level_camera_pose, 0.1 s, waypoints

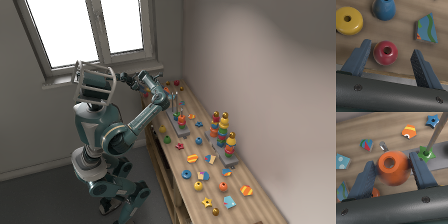R -38 925 1378, 66 72 20, 29 0 -96, 52. L -228 1090 1648, 67 72 20, 29 0 -96, 62. Base. Camera 1166, -2 63 78, 100 3 0
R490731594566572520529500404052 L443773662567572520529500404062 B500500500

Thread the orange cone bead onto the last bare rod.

R490730598567572521531500405042 L442773664566572522531500405062
